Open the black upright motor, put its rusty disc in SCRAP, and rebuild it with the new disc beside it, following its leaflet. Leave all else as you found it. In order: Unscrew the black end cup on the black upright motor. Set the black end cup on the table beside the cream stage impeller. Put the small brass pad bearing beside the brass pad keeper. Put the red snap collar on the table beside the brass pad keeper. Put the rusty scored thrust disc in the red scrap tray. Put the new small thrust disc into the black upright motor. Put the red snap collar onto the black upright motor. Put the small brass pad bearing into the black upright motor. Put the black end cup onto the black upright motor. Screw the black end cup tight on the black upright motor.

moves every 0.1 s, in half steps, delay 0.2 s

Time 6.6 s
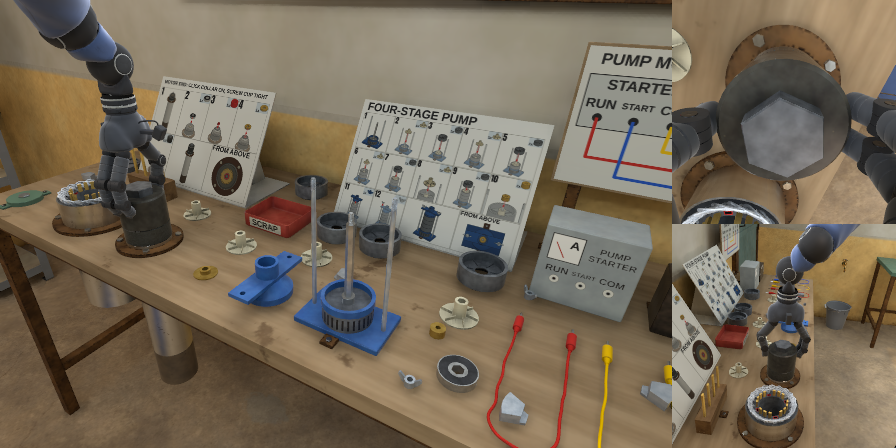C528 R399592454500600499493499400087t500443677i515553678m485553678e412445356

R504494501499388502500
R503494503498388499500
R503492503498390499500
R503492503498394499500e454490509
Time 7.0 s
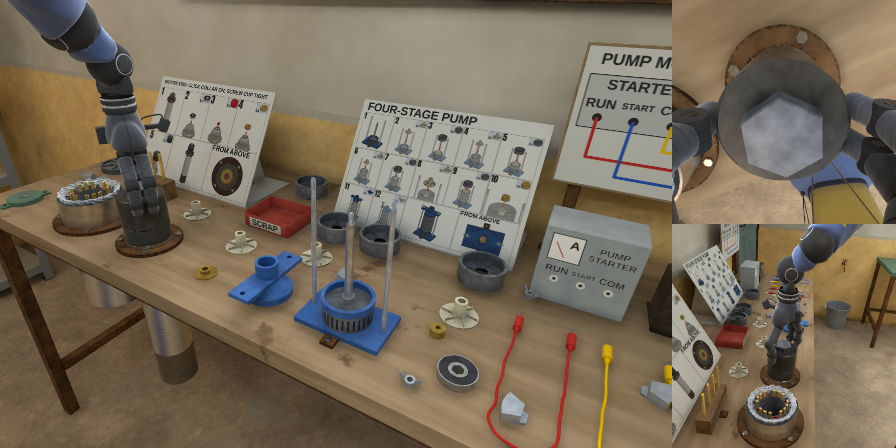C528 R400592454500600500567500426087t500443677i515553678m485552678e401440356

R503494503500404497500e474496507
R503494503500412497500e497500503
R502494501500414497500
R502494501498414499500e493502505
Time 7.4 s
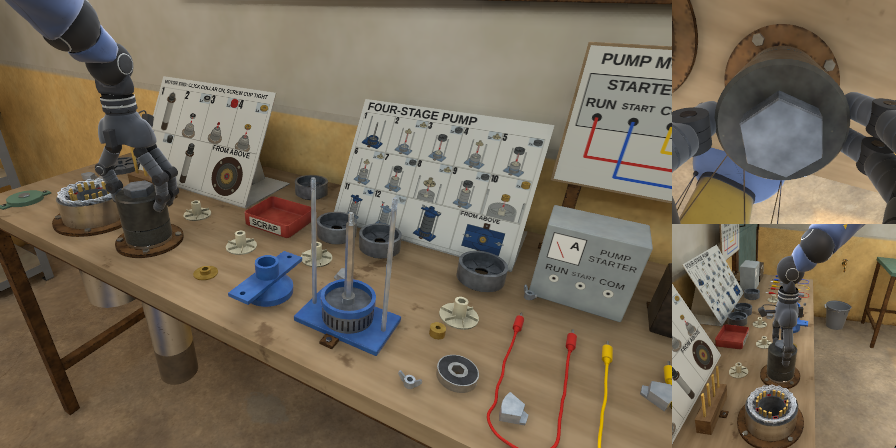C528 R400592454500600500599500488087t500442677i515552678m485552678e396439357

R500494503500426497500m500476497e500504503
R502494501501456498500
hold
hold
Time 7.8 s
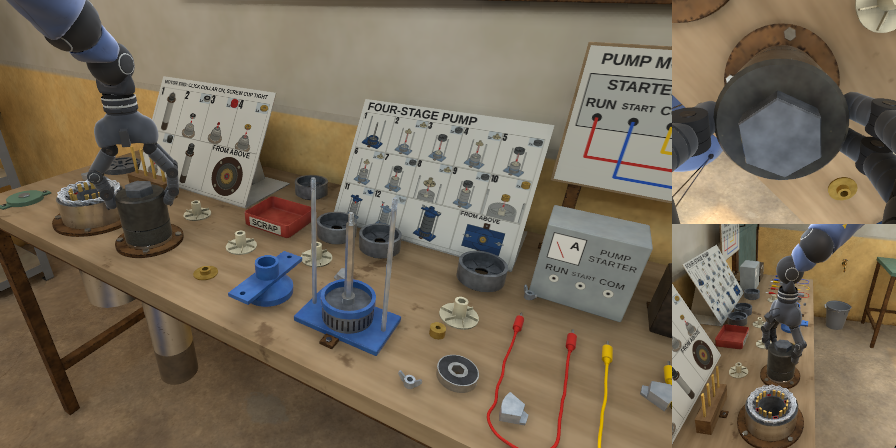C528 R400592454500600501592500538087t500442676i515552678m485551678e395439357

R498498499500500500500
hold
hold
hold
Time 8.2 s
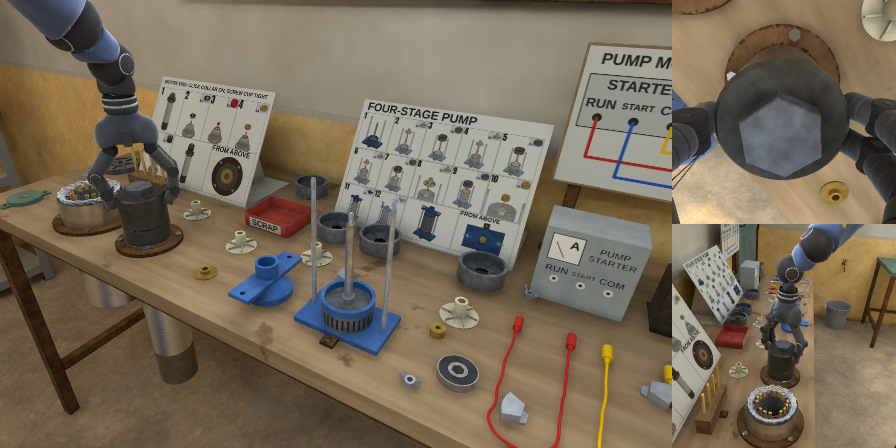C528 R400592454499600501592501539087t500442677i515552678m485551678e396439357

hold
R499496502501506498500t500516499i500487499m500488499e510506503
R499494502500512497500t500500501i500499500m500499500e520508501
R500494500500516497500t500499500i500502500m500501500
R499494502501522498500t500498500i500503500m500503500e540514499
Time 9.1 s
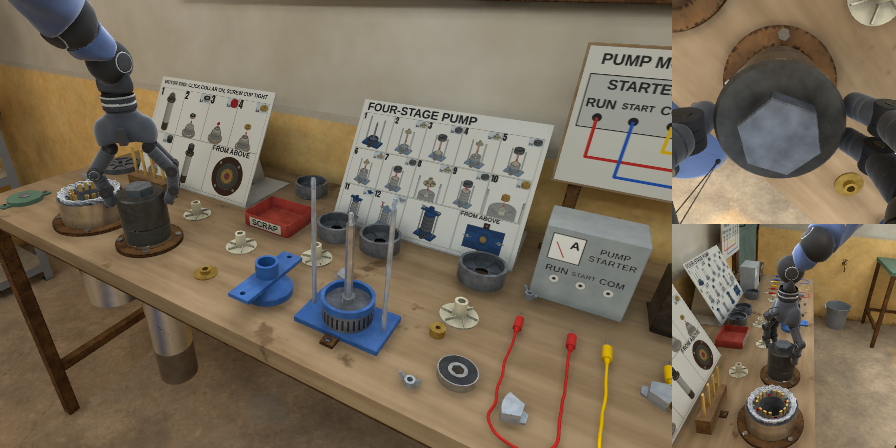C528 R400591454501600501598499518094t500438677i515555678m485554678e407442355

R493496499500606497500m500502500
R494498501500606500500
R497500500500608500500
R500500500500608500500e542538509
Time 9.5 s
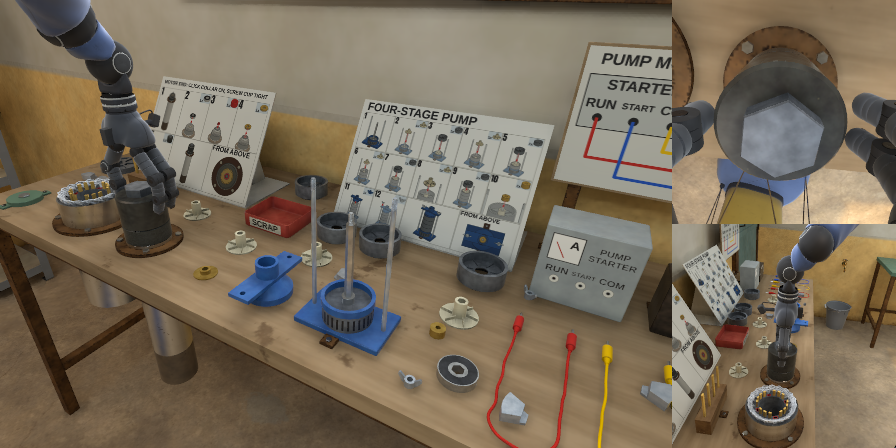C528 R400591454501600500579499438105t500435677i515562678m485562678e425452356

R497500500501608498500
R494498501500606497500
R496498499498606499500
R497500500500606500500e535540508
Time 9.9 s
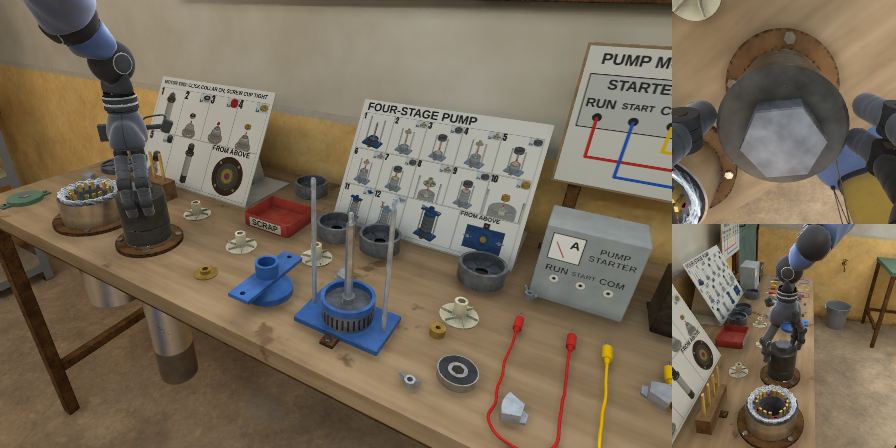C528 R400591454500600500512500401105t500436677i515562678m485563678e434459357

R497500500500608500500
R497498500501606498500
R497498500500600500500e529538509
R497498500498592499500e515524507
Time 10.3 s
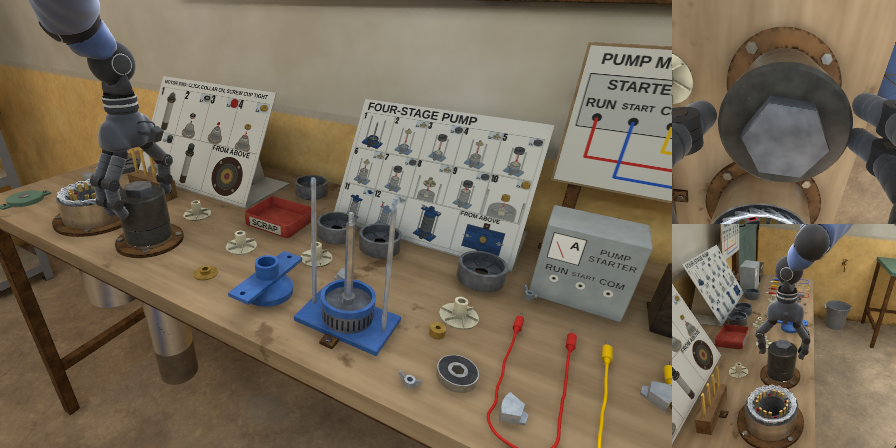C528 R400591454500600499447499415105t500436677i515562678m485563678e439465357

R494498501498590499500e509518508
R494498501501594498500
R497500500501598498500e526534506
R498500499500602500500
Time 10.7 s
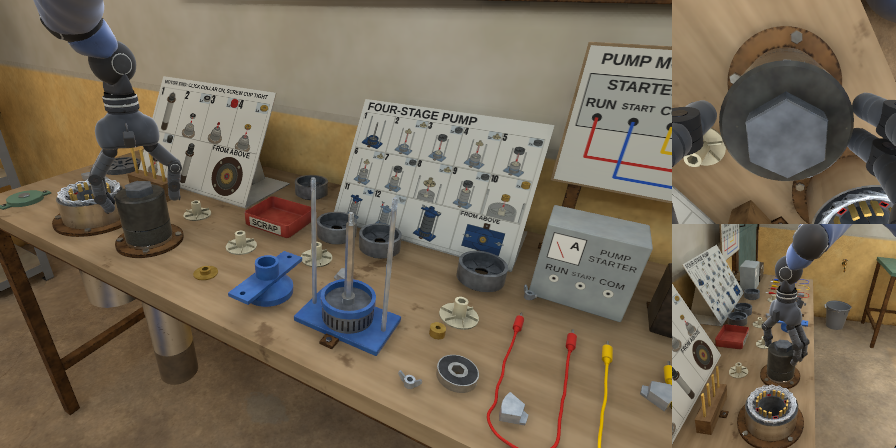C528 R400591454499600499402499478105t500436677i515562678m485563678e445472358

R497498500500602500500e522536508
R497498500500602500500
R496498499500602500500
R496500499500602500500e516534508
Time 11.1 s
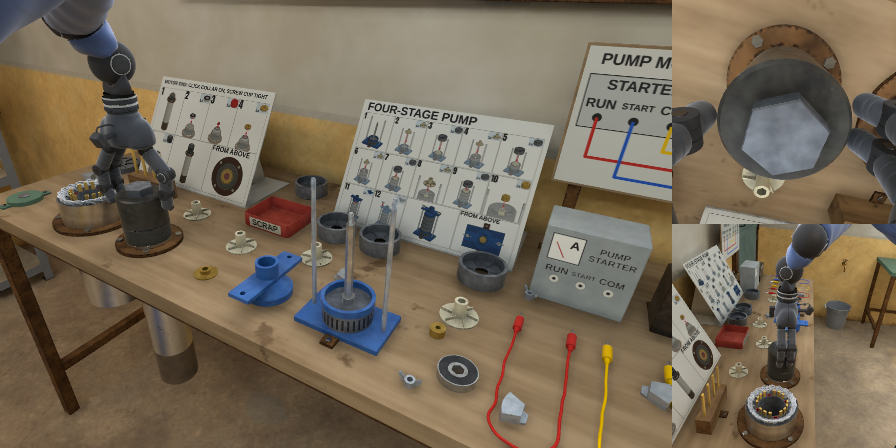C528 R400591454499600500409499541105t500436677i515562678m485563678e449478359

R497500500500594497500
R497498500500560497500
R497498500500524500500
hold
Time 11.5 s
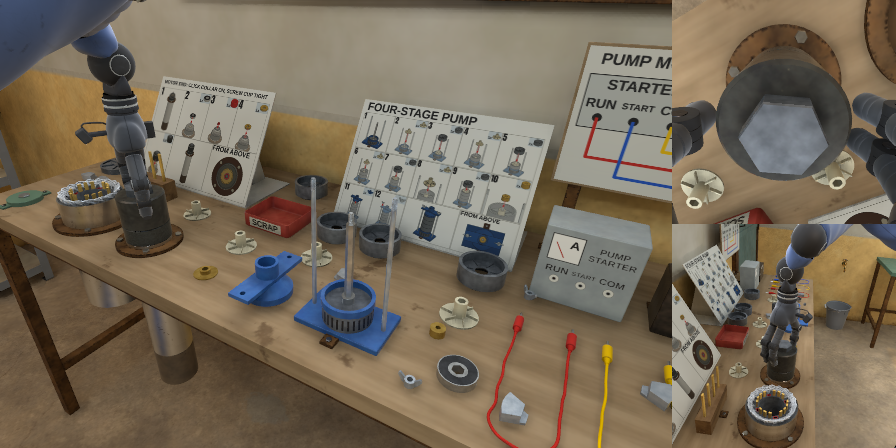C528 R400591454499600501465499594105t500436677i515562678m485563678e453485360

hold
R497498500500496500500t500505500i500496500m500496500e494492501
R497498500500494500500t500513500i500488500m500488500e488482498
Ri500488500
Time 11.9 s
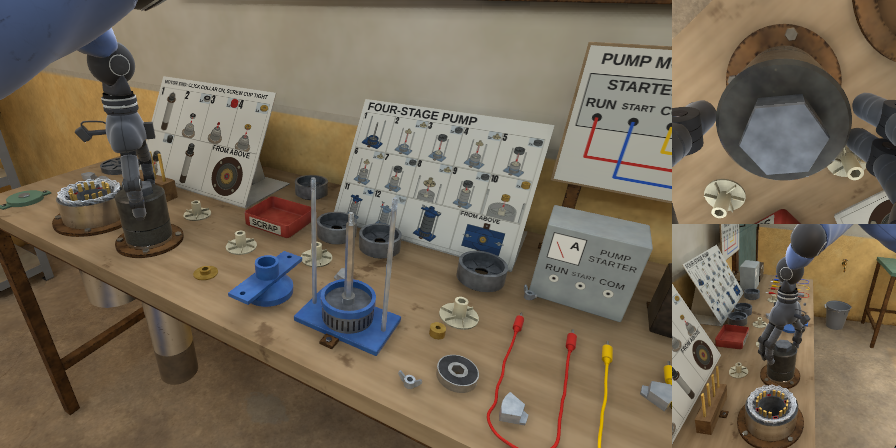C528 R400591454499600501469499595105t500436677i515562678m485563678e454485360

Rt500498500i500488500m500488500
Rt500501500i500497500m500498500
R497496500500496500500t500514499i500489499m500490499
R497496497500472500500t500527497i500481498m500483498
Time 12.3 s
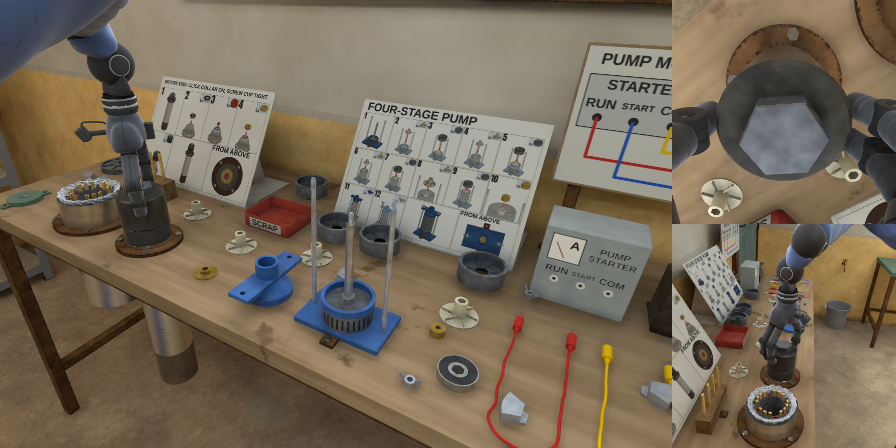C528 R400591454499600501467499594091t500440677i515554678m485554678e452482360

R498496499500446500500t500529497i500478498m500480498
R497496500500422500500t500532496i500474497m500476497e486476499
R497496500500406500500m500475497
R497496500500398500500
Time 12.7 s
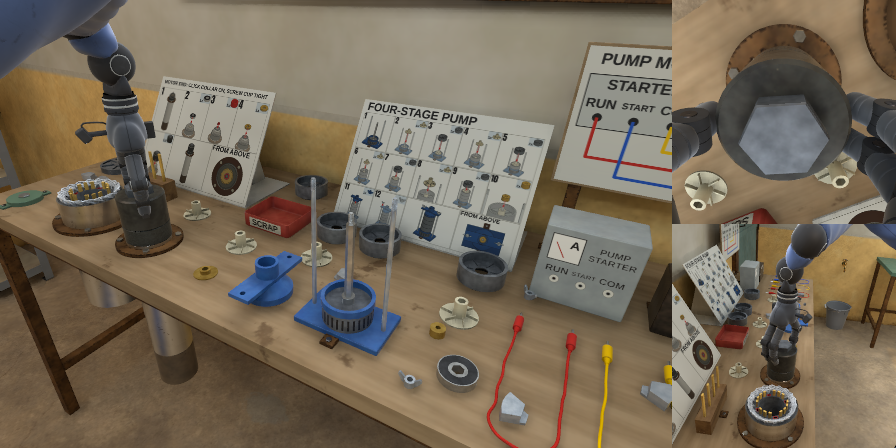C528 R400591454499600500443499582088t500443677i515553678m485553678e451480359

R498496499500398500500e476468498
R498496499500398500500
R498496499500398500500e471466497
R500496500500398500500
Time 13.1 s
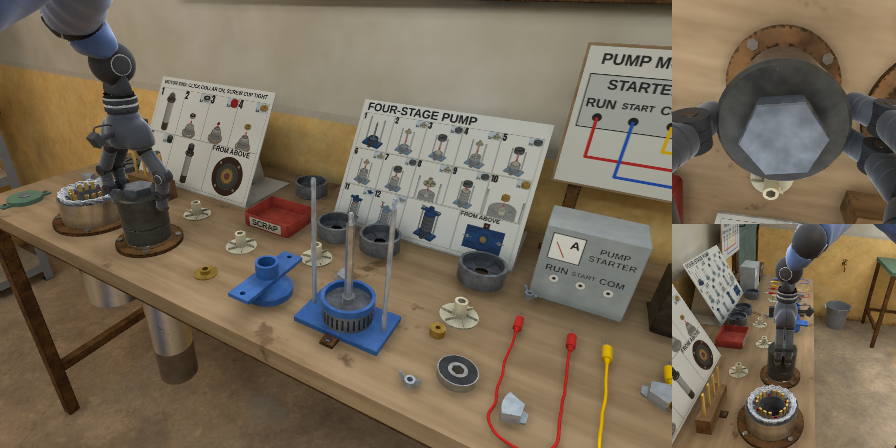C528 R400591454499600500403499524087t500444677i515554678m485553678e446472358

R500496500500396500500
R500496500500394500500e467464499
R500496500500394500500
R501496498499394502500
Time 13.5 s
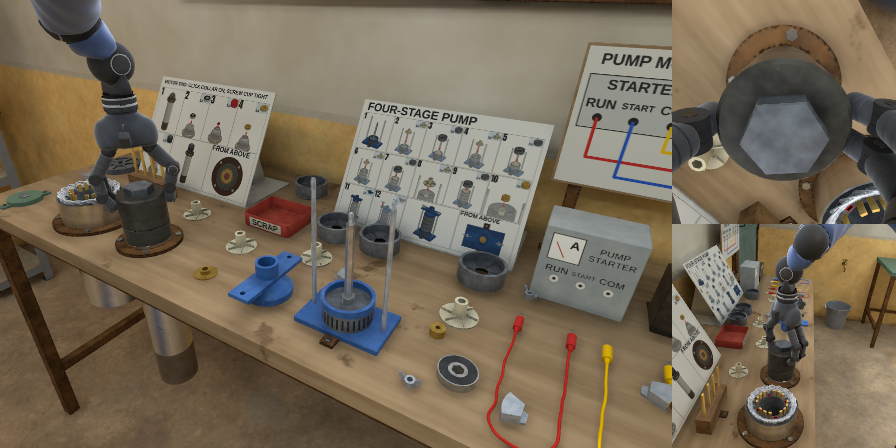C528 R400591454499600499413499451087t500444677i515554678m485553678e439465358

R501494498499394502500e460466498
R503496500500394500500
R503494500498394499500
R503494500498394499500e453466503
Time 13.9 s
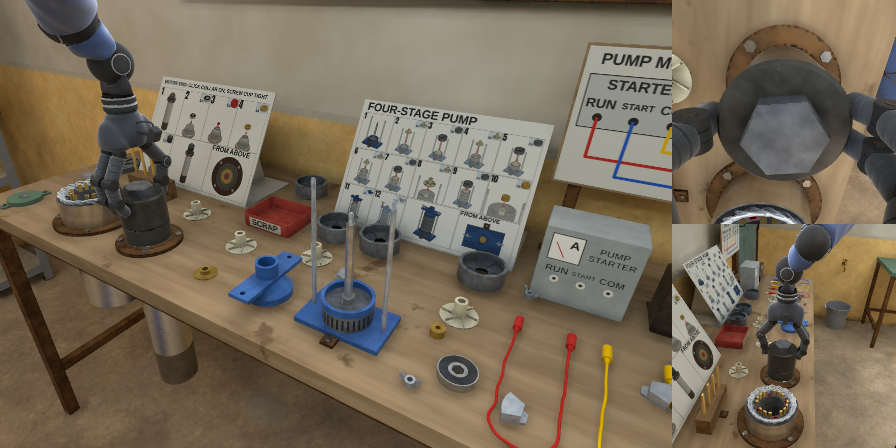C528 R400591454500600499463499407087t500444677i515554678m485553678e433459357

R503494500497392500500
R503494500497390500500
R504494501498390499500e446470502
R503494503498388499500
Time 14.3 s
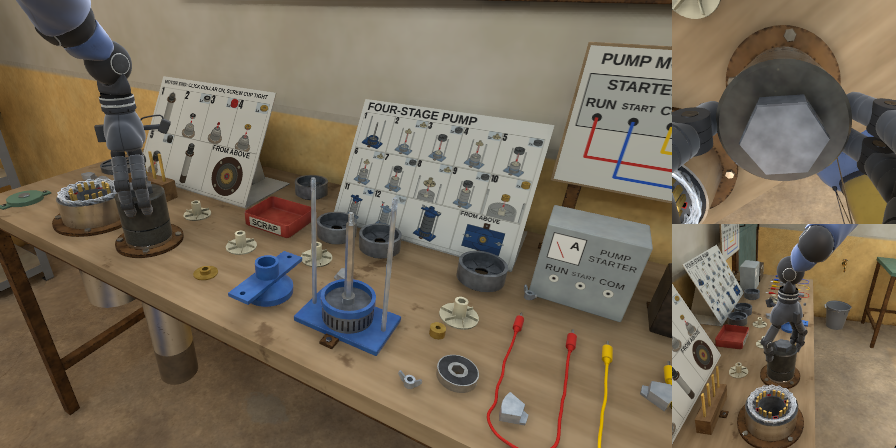C528 R400591454500600500548500412087t500444677i515553678m485553678e422450356

R503494503498388499500
R503494503498388499500e438474506
R503494503500390497500
R502494501500396497500
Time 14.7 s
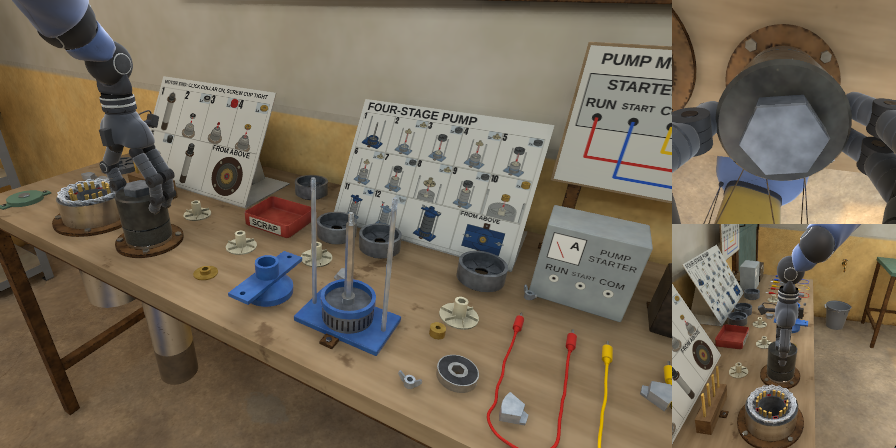C528 R400591454500600500597500475087t500443677i515553678m485553678e411444355

R502494501500434497500
R502494501500474497500
hold
R502494501501502498500
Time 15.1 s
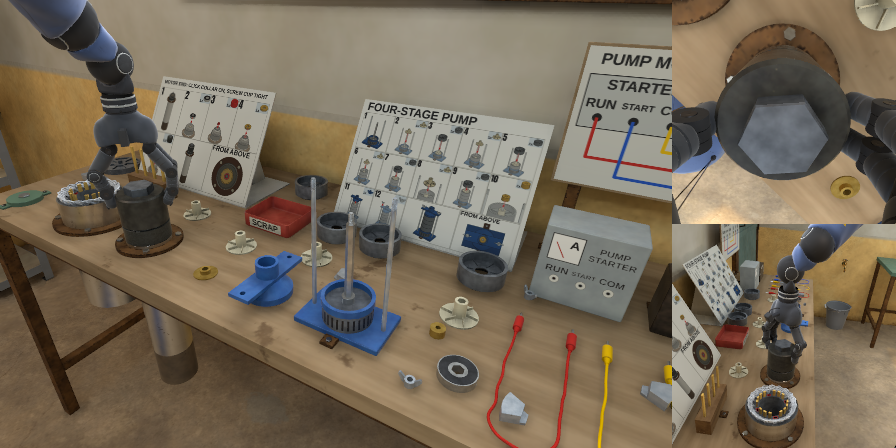C528 R400591454500600500594500534087t500443677i515553678m485552678e403441356

R498498499500500500500
hold
hold
hold
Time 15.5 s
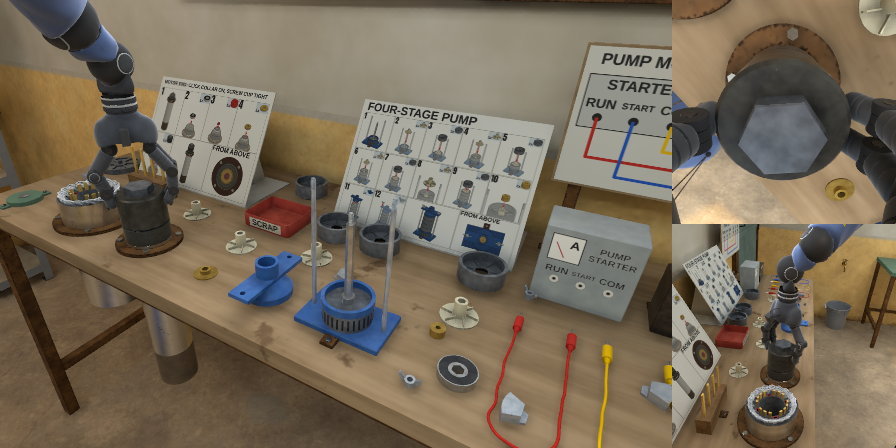C528 R400591454499600500594501535087t500443677i515553678m485552678e403441356

R498498499500500500500
hold
hold
hold
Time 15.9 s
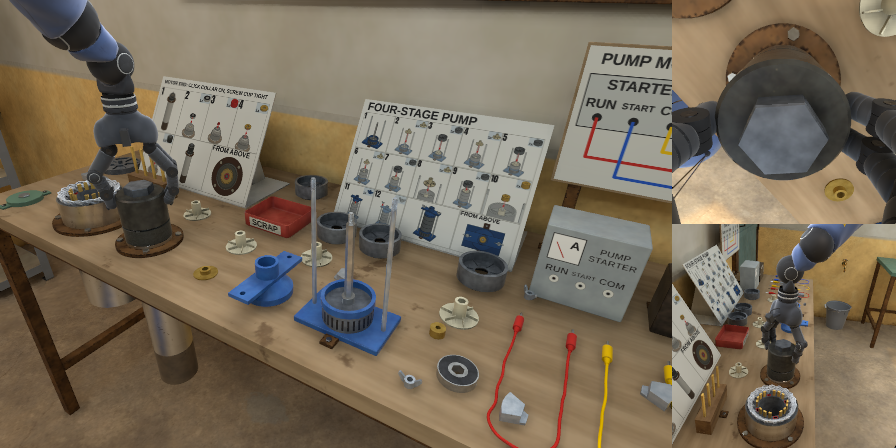C528 R400591454499600500593501536087t500443677i515553678m485552678e403441356

Rt500530496i500476497m500477497
R500496500501508498500t500514499i500488499m500489499e510506503
R502494501501514498500t500499500i500500501m500500501e522510502
R500494503501516498500t500499500i500502500m500502500e527514502
R499494502500522497500t500498500i500503500m500503500e529516503
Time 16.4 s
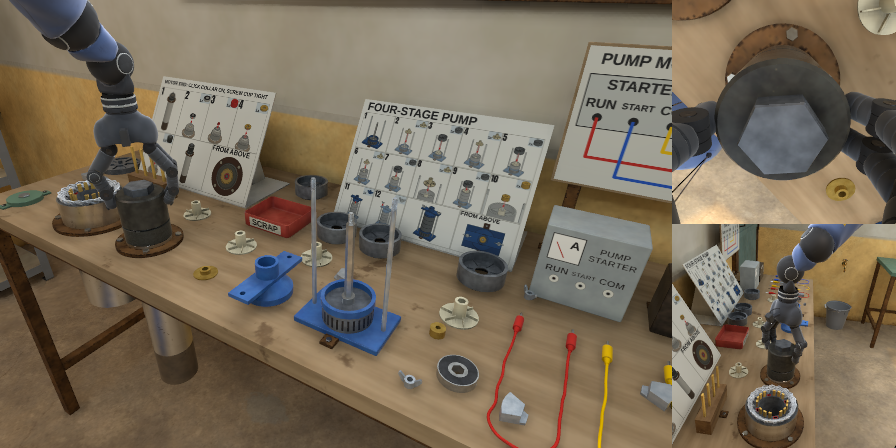C528 R400591454500600501594500533088t500442677i515553678m485552678e404441356

R497496500500554497500t500498500i500504499m500504499
R497498500501588498500t500495500i500508500m500508500
R497500500500604500500t500495500i500507500m500507500
R497498500500606500500t500498500
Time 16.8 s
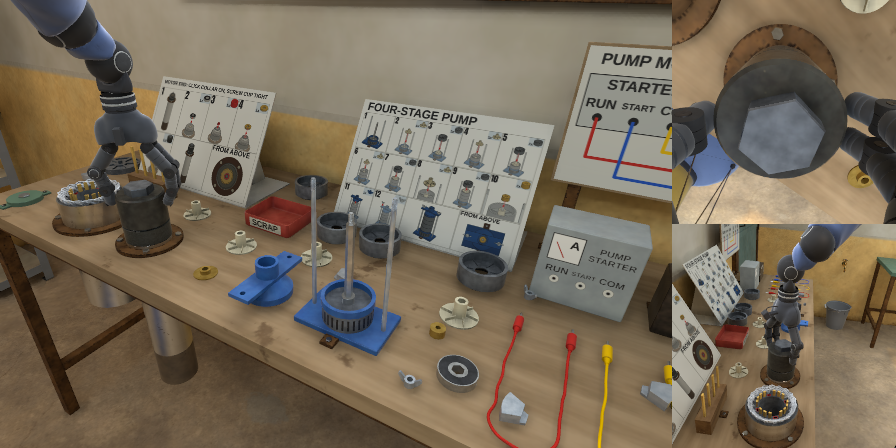C528 R400591454501600501600499495098t500437677i515558678m485557678e413445355

R497498500500608500500t500501500e545532506
R496500499501608498500
R496498499501608498500
R496498502500608500500
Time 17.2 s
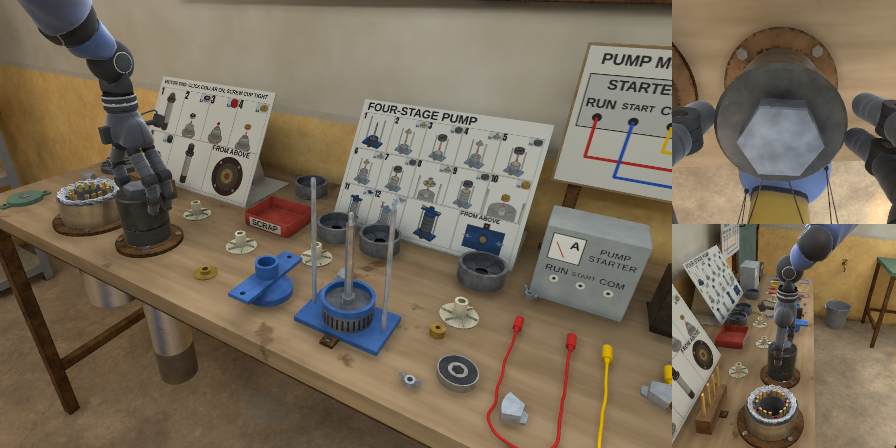C528 R400591454500600500574500433104t500435677i515562679m485562679e421450355

R497498500498608499500e541540510
R497500500498606499500
R494500501500606497500e536538509
R497500500501608498500
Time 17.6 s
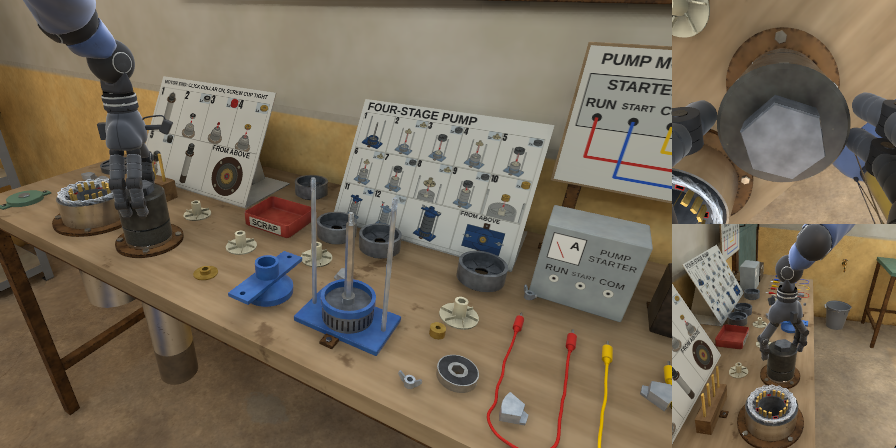C528 R400591454500600499495499400104t500436677i515562679m485562679e433459357

R497498500500606500500e535538508
R497500500500602500500
R494498501500596500500
R497498500498590499500e522532508
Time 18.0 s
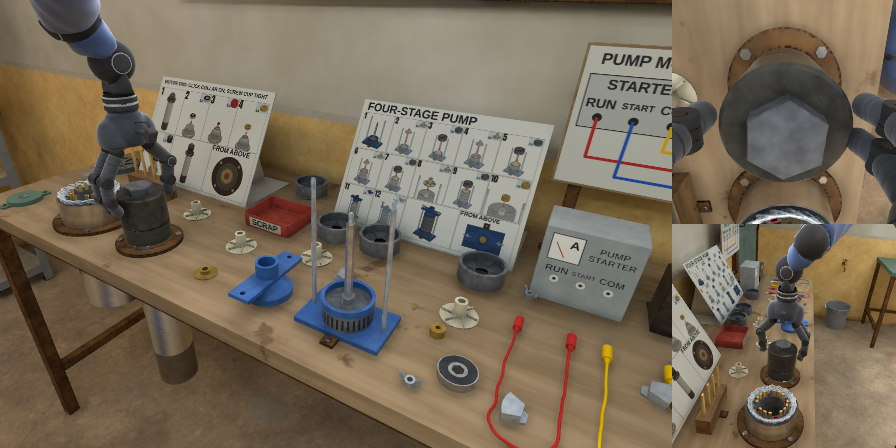C528 R400591454499600499427499432104t500436677i515562679m485562679e441467357

R497498500498590499500e511518506
R494498501501596498500
R496500499501600498500e522530505
R498500499500602500500
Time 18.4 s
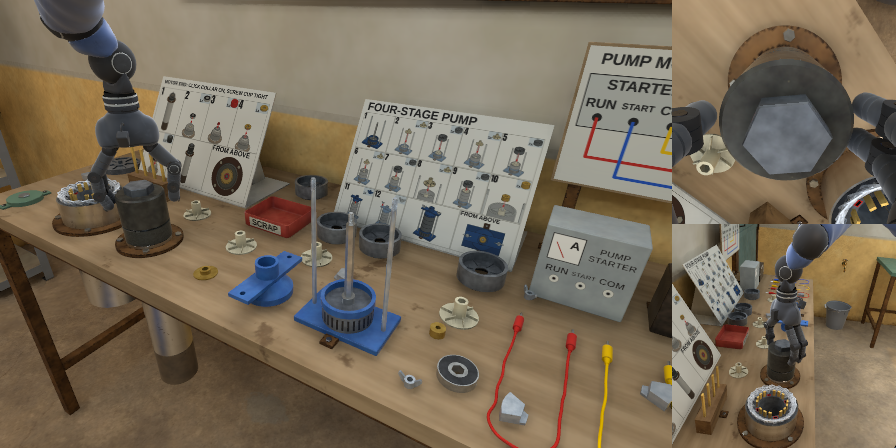C528 R400591454499600500400499493104t500436677i515562679m485562679e445472358

R499498502500602500500
R497498500500602500500e522538508
R496498499500602500500
R496498499501602498500e516532508
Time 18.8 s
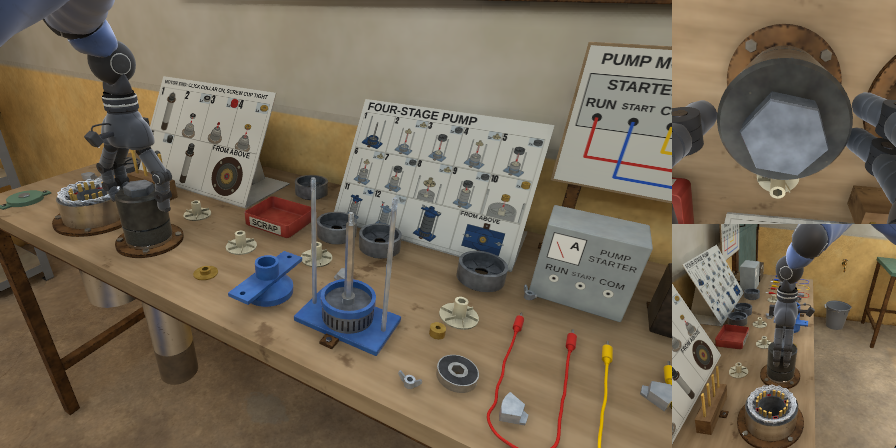C528 R400591454499600500416499554104t500436677i515562679m485562679e449477359

R497498500500596497500
R497500500500562500500
hold
hold
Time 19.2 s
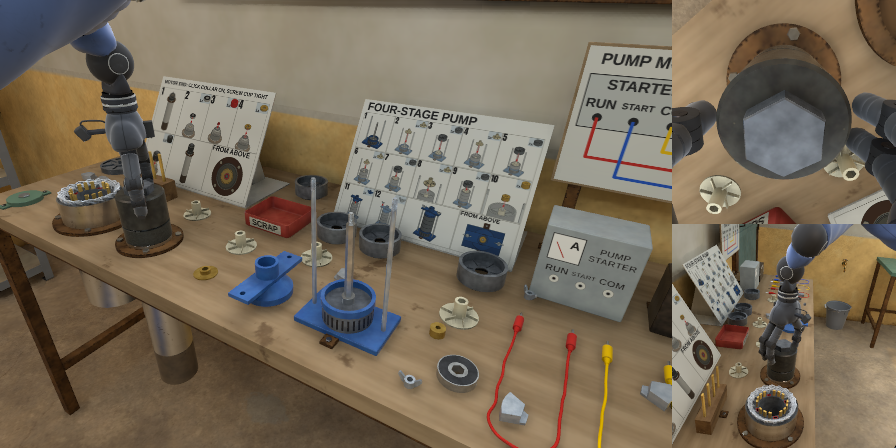C528 R400591454499600501474499596104t500436677i515562679m485562679e453485360

hold
R496498499498498499500t500509500i500493499m500493499e489488501
R497498500498496499500t500513500i500489499m500489499e486480499
R497496500500496500500i500489500m500489500e491486498
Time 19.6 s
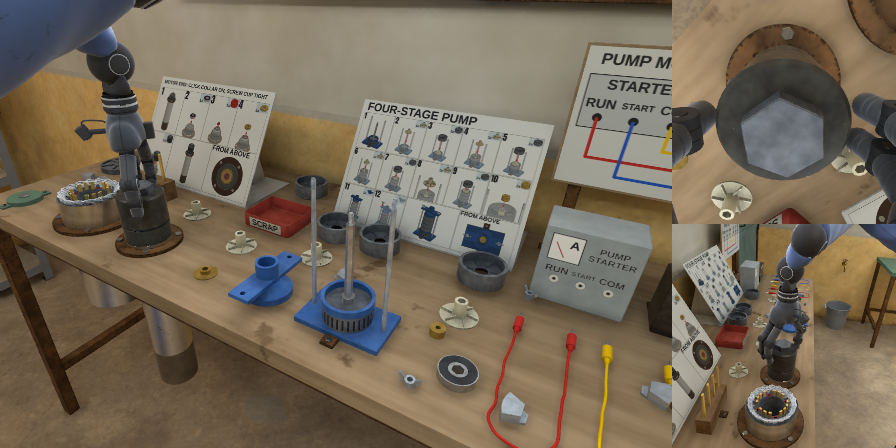C528 R400591454499600501474499597101t500438677i515561678m485560678e453484360

Rt500496500i500499500m500500501
Rt500507500i500493500m500493500
R497498500500494500500t500520499i500484499m500484499
R497498500500472500500t500530496i500478498m500478497
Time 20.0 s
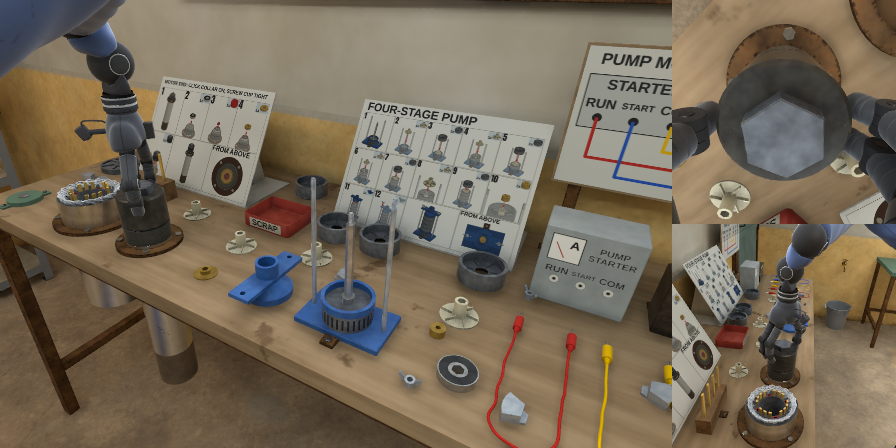C528 R400591454499600501473499596092t500441677i515555678m485555678e452482359

R497498500500446500500
R497496500500420500500t500531495i500475497m500475497e486478499
R497496500500404500500
R497496500500398500500e476468498
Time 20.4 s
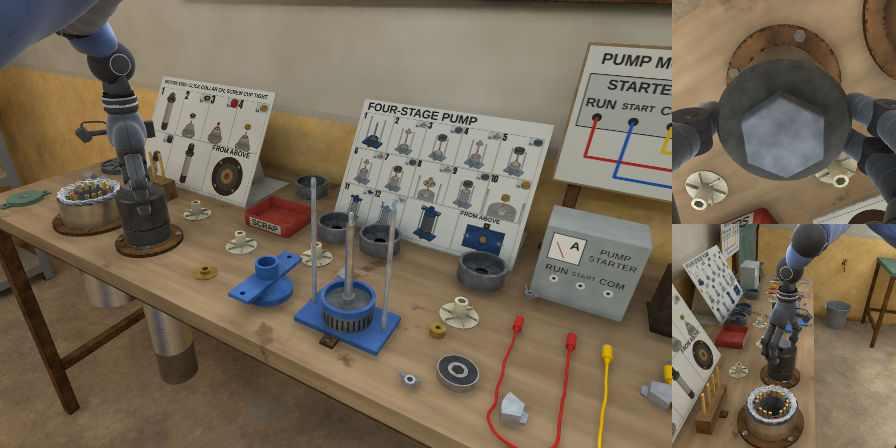C528 R400591454499600500441499581088t500444677i515554678m485553678e450479359

R497496500500398500500
R498496499500398500500e472466500
R500496500500396500500
R498496499500396500500
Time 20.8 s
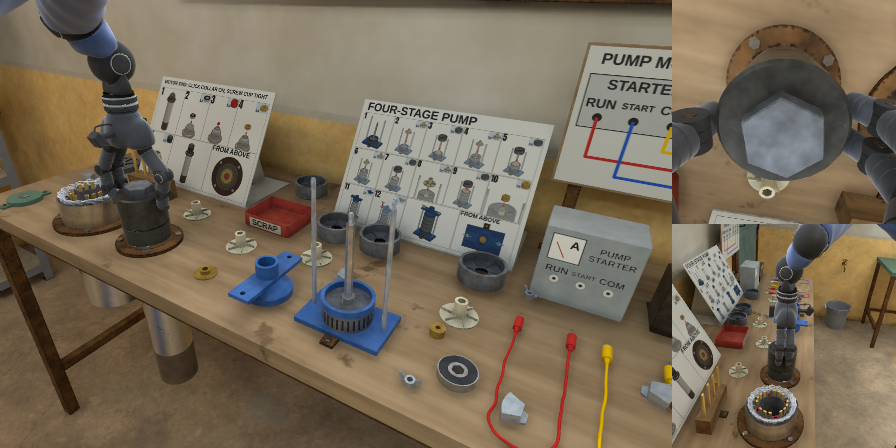C528 R400591454499600500402499520087t500444677i515554678m485553678e445472358

R500496500500398500500e467466499
R500496500500398500500
R500496500500394500500
R500496500500392500500e462466499
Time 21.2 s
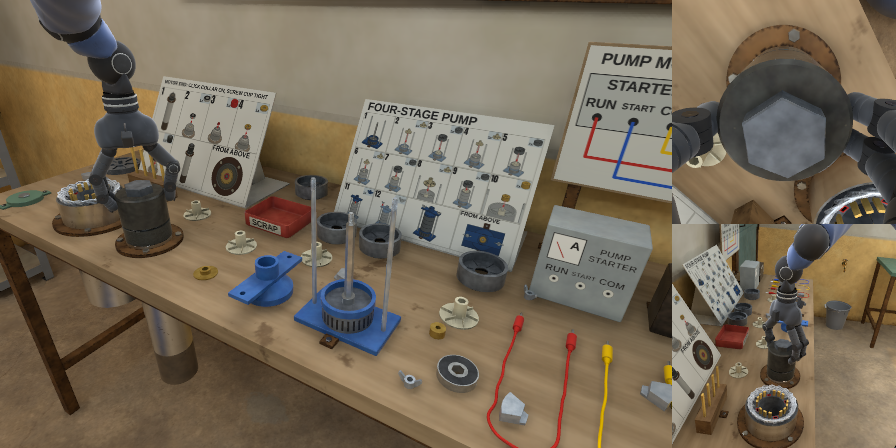C528 R400591454499600499415499447087t500444676i515554678m485553678e438464357

R500496500500392500500
R501496498498394499500
R501496498500394500500e456466500
R503494500500392500500
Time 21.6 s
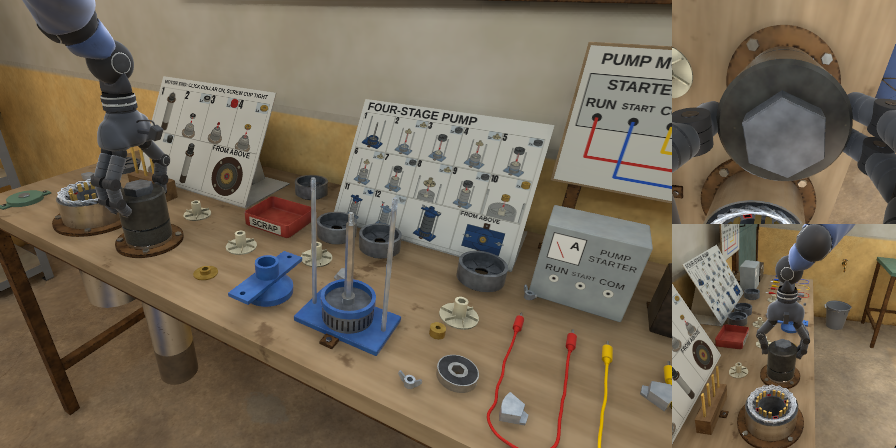C528 R400591454500600499477499403087t500444676i515554678m485554678e430457356

R503494500498392499500
R503494500498392499500e451470503
R503494500498392499500
R503494500498392499500e448472503
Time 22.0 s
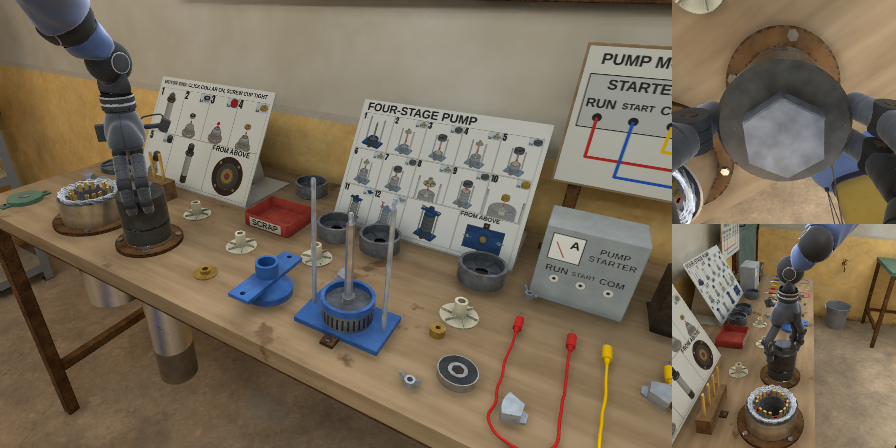C528 R400591454501600500553499415087t500444676i515554678m485553678e420449356

R504494501498392499500
R503494503498390499500e441474506
R503494503498388499500
R502494501498388499500
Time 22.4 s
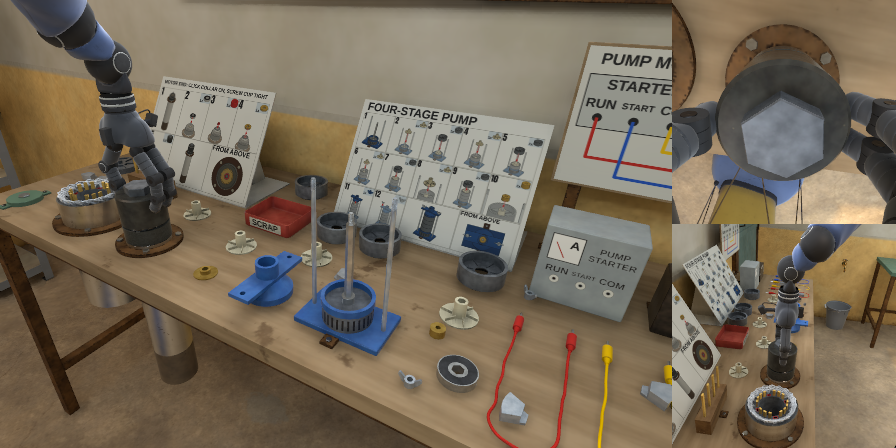C528 R400591454500600500595500468087t500443676i515553678m485553678e413445355

R502494501500420500500
R502494501501464498500
hold
hold
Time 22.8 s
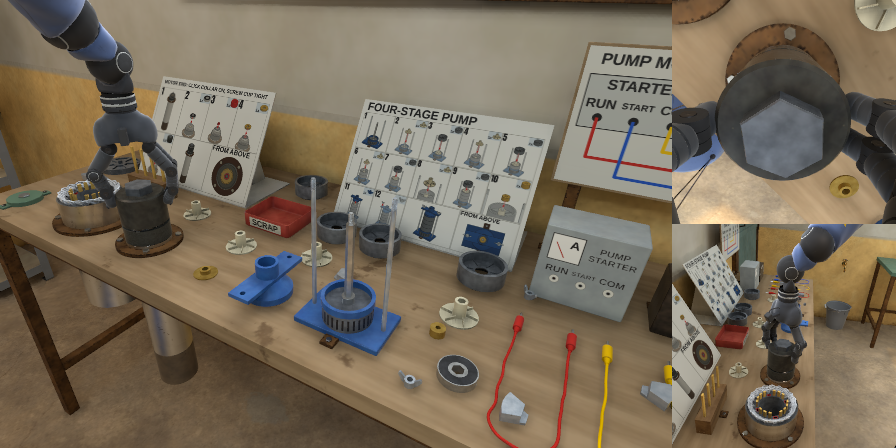C528 R400591454500600500594500534087t500443676i515553678m485552678e401440356

R498498499500500500500
hold
hold
hold
hold
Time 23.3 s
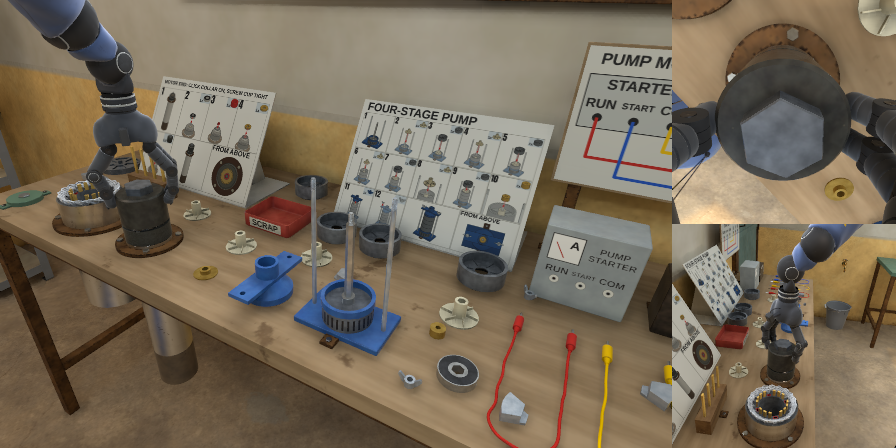C528 R400591454500600501594500535087t500443676i515553678m485552678e401440356

R498498499500500500500
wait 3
R500496500500508500500t500519499i500485499m500486499e513508503
R502494501501514498500t500503500i500497500m500497500e524510502
R502494501501516498500t500499500i500501500m500501500e530514501
R499496502500522500500t500498500i500503500m500503500e532516503
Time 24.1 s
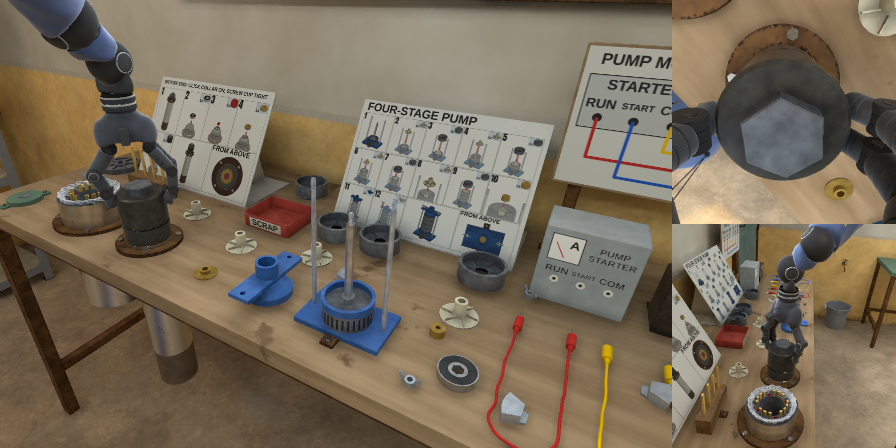C528 R400591454500600500594500534088t500443676i515553678m485552678e402440356

R497496500500554500500t500498500i500504500m500504500
R497496500501588498500t500496500i500508500m500508500
R497498500501606498500t500495500m500508500
R497500500500608500500t500497500i500505500
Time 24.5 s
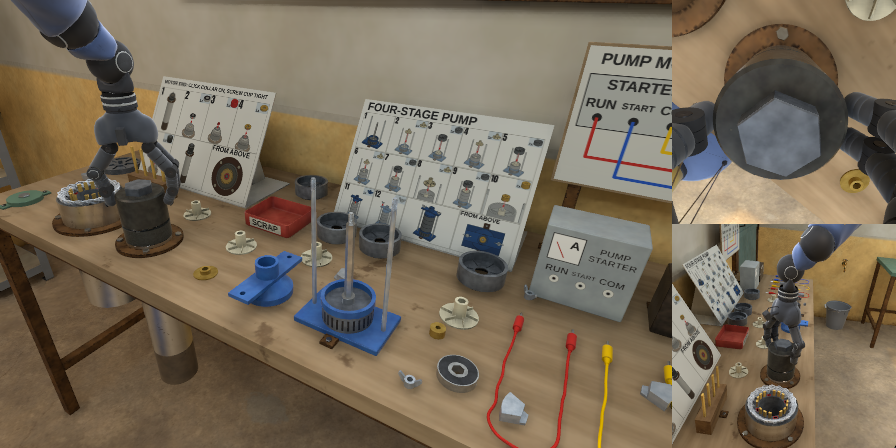C528 R400590454500600501600500504095t500438676i515556678m485556678e412444355

R497500500500610500500t500500501
R496500499498610499500
R496498499498608499500t500501500e541534510
R496498502501608498500
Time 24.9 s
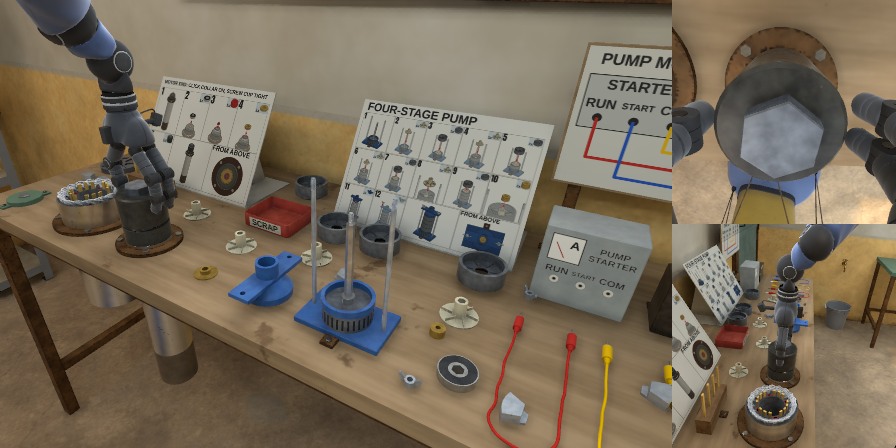C528 R400591454500600500580500439105t500435676i515562678m485562678e421449355

R496498502501608498500
R497500500500608500500e541542510
R497500500498608499500
R497498500498608499500
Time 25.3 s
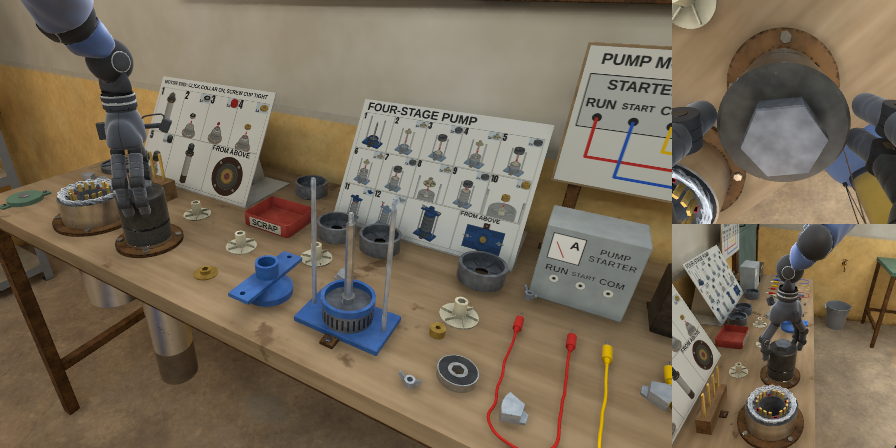C528 R400591454500600500503500400104t500436677i515562678m485562678e432458356

R496498499500606500500e538540508
R497500500501606498500
R497498500501604498500
R497500500500602500500e528538507
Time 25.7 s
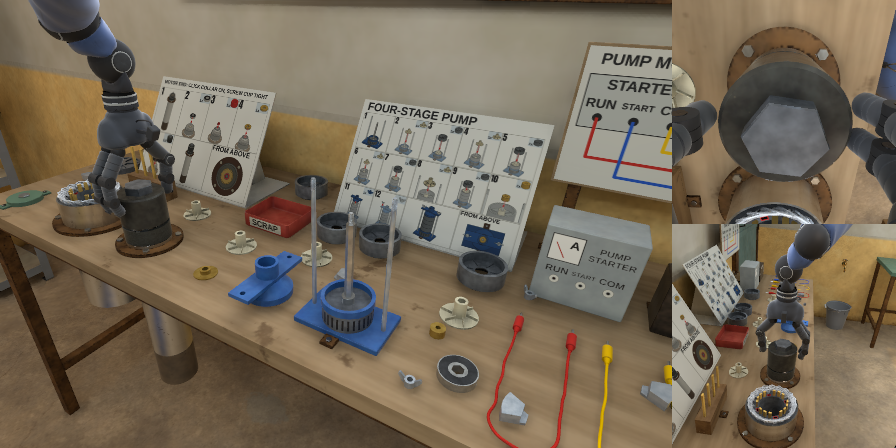C528 R400591454499600499432499427104t500436677i515562678m485562678e440466357

R497498500500598500500e513522506
R496498499498592499500
R496498499498590499500e518528507
R497500500500596500500
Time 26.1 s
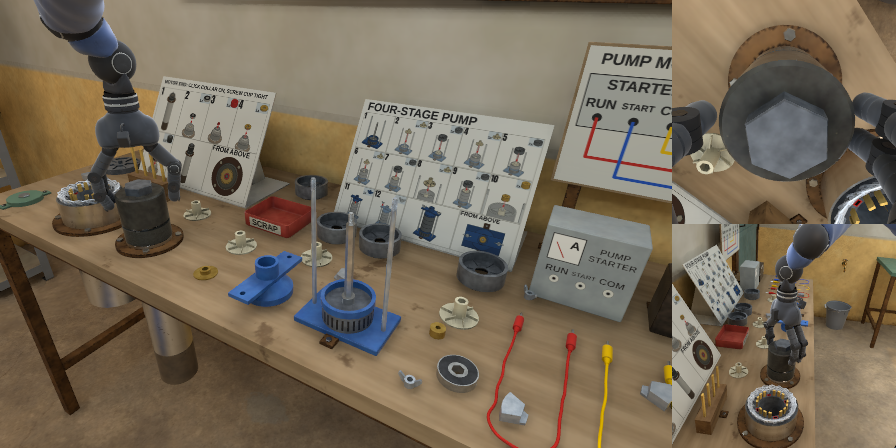C528 R400591454499600500400499491104t500436677i515562678m485562678e445471358

R497498500501600498500e523534506
R497498500501602498500
R497498500500594500500
R496500499500558500500e511522506
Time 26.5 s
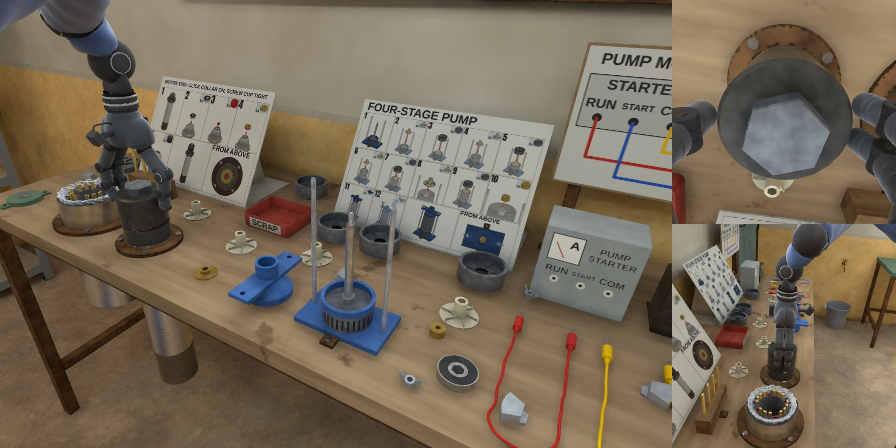C528 R400591454499600500413499550104t500436677i515562678m485562678e449476358

hold
R496498499498502499500
R497496500500500500500
hold
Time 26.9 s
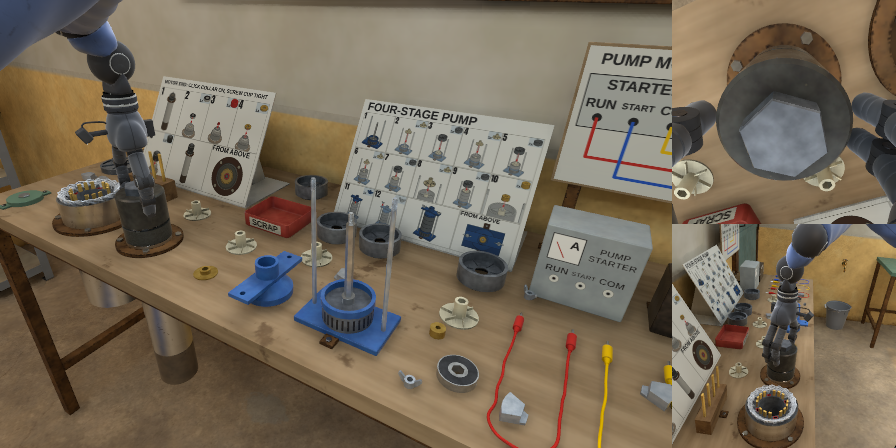C528 R400591454499600501443499582104t500436677i515562678m485562678e451480359

Rt500505500i500496500m500496500
R497498500500496500500t500512500i500489500m500489500e493492502
Ri500489500m500489500e489486501
Rt500508500i500488500m500489500
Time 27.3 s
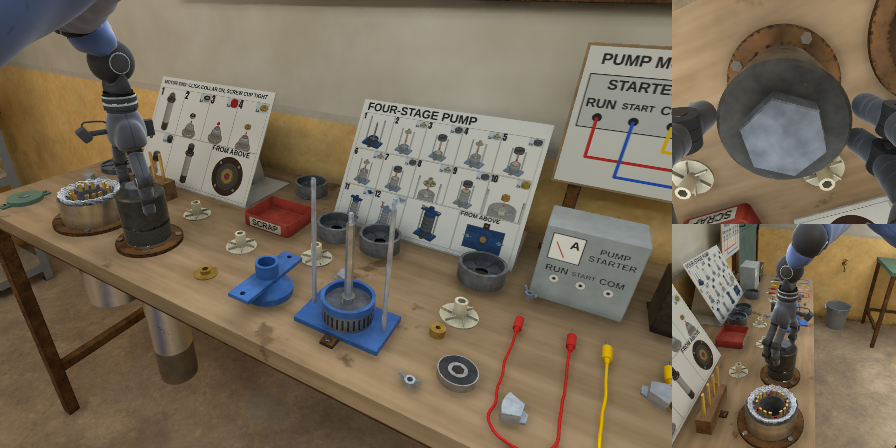C528 R400591454499600501443499582103t500437677i515561678m485562678e451480359

R497498500500498500500t500502500i500497500m500498500
Rt500514499i500489499m500490499
R497498497500494500500t500526497i500480498m500481498e494492501
R498498499500470500500t500529497i500478498m500479498e483476499
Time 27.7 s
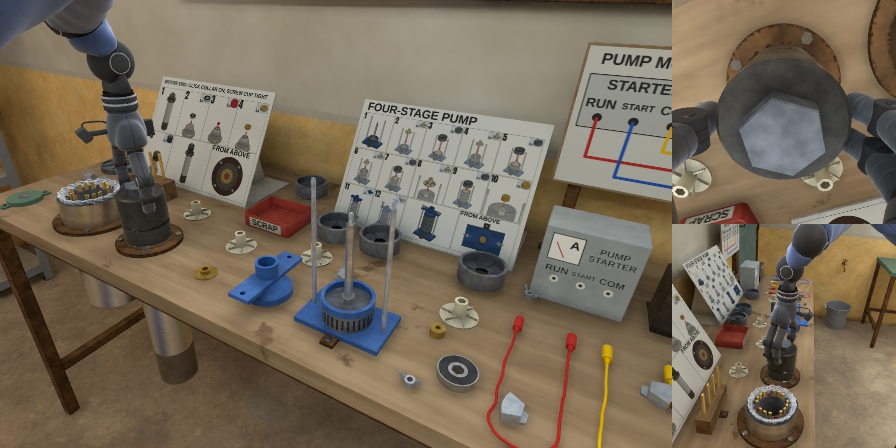C528 R400591454499600500441499581090t500442677i515555678m485554679e450478359

R497498500500442500500t500531496i500474497m500475497e487484500
R497498500500418500500
R497498500500404500500
R498498499500398500500
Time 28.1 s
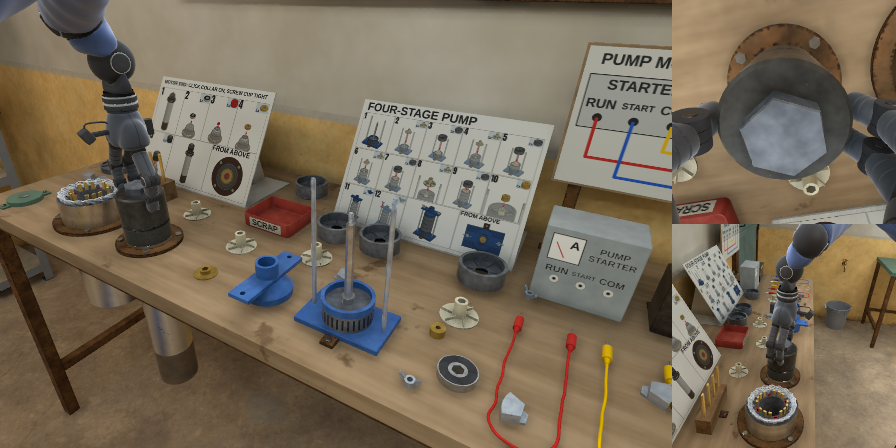C528 R400591454499600500426499567088t500444676i515554678m485553678e447474358

R498496499500398500500e473468498
R498498499500398500500
R498496499500398500500
R498496499499396502500e463466501
